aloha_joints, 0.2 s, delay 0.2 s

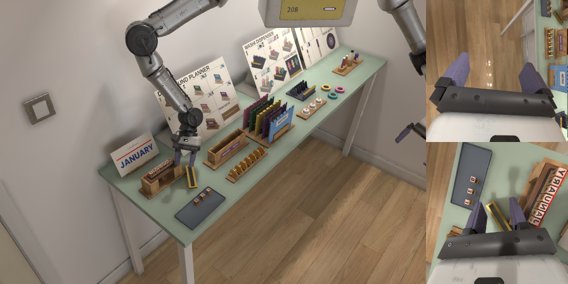R joints 38 65 -117 100 -26 -50 -45, 282 -441 121, 57 -16 -80, -27 -96 0, 44. L joints 1 41 -11 103 79 -65 137, 442 286 299, 28 -67 -68, -82 -54 19, 94. Torso joints 746. Camera 1208 -382 1024, -75 4 -66, 5 100 0
[0.013, 0.718, -0.185, 1.802, 1.375, -1.141, 2.398, 1.00, 0.662, 1.128, -2.036, 1.743, -0.447, -0.868, -0.778, 0.47, 0.746]

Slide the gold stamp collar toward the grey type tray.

[0.013, 0.718, -0.185, 1.801, 1.375, -1.141, 2.396, 1.00, 0.786, 1.070, -2.138, 1.663, -0.371, -0.632, -0.969, 0.47, 0.747]
